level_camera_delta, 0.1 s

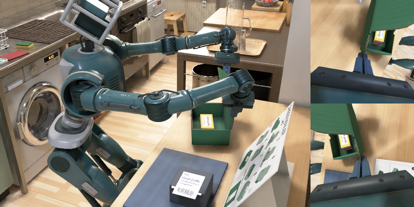R 287 704 1215, 1 88 47, 99 4 -10, 2. L 311 703 1527, -6 88 -47, -100 -3 7, 2. Base. Camera 1682, -1 47 88, 100 2 0

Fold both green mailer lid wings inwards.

R495500502499514500498 L494500499500487500498 B500500500
